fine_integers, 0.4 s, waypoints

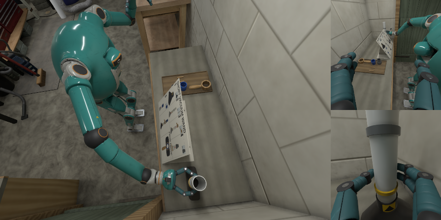R 576 -707 925, 99 -14 2, -14 -99 0, 43, tips 0 -31 145, 12 29 146, -12 28 146. L 319 247 1196, 23 -92 -32, -97 -21 -11, 126, tips 0 75 145, 12 -74 147, -12 -74 147. Base. Camera 507 -706 1697, -7 44 -89, 100 -1 -8
57614,-70745,92537,21225,-1481,21662,4258,0,-3119,14504,1151,2866,14636,-1152,2832,14632,31876,24719,119571,16014,-14008,12537,12610,0,7515,14544,1151,-7410,14652,-1151,-7410,14652,0,0,0

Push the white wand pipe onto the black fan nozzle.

57666,-70691,91264,21221,-1482,21664,2794,0,308,13044,1151,169,13690,-1151,134,13687,31855,24702,119558,16013,-14007,12536,12610,0,7516,14544,1152,-7410,14652,-1152,-7410,14652,-13,-23,0
